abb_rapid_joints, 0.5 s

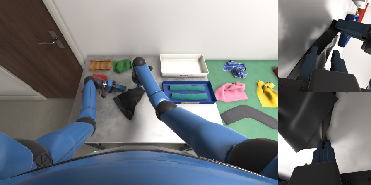R joints -23 35 60 0 -95 -111, 592 -1 29, 0 0 -100, 73 69 0, 2. L joints 11 21 62 63 -96 -11, 548 108 40, 2 -90 -44, 1 -44 90, 30. Torso joints 726. Base. Head 0 60. Camera 97 0 785, 50 0 -87, 0 -100 0
T_ROB_R: MoveAbsJ [-22.8,34.5,60.3,-0.1,-95.0,-110.6], vmax, fine, tool0;
T_ROB_R: g_MoveTo 2.5;
T_ROB_L: MoveAbsJ [11.3,20.6,62.2,62.8,-96.0,-11.1], vmax, fine, tool0;
T_ROB_L: g_MoveTo 30.1;
Set_torso [726.4];
Set_base [0.0,0.0,0.0];
Set_head [-0.1,60.2];

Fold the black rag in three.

T_ROB_R: MoveAbsJ [-22.8,34.5,60.3,-0.1,-95.0,-110.5], vmax, fine, tool0;
T_ROB_R: g_MoveTo 0.0;
T_ROB_L: MoveAbsJ [10.4,20.6,61.6,63.4,-94.9,-11.1], vmax, fine, tool0;
